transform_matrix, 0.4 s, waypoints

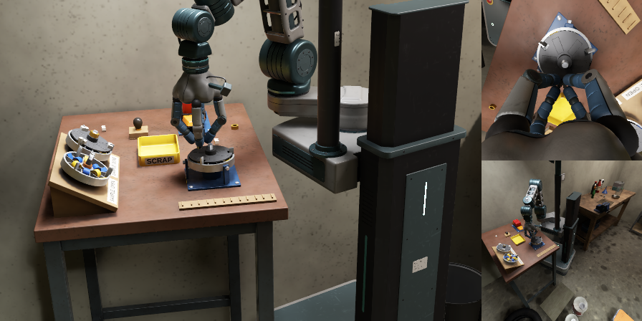R 71 433 92, 0 0 -100, 49 87 0, 15, tips 0 -17 157, 17 0 157, 0 18 157, -17 0 157. Base. Camera -1363 1110 714, 81 -44 -40, -49 -87 -3
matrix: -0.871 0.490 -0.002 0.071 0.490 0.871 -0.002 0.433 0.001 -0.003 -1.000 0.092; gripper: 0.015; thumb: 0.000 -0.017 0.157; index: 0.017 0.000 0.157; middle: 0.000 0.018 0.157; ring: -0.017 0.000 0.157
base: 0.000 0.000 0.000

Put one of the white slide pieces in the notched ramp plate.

matrix: -0.871 0.492 -0.002 0.072 0.492 0.871 -0.001 0.433 0.001 -0.002 -1.000 0.085; gripper: 0.001; thumb: 0.000 -0.014 0.155; index: 0.011 0.001 0.154; middle: 0.000 0.012 0.154; ring: -0.011 0.001 0.154
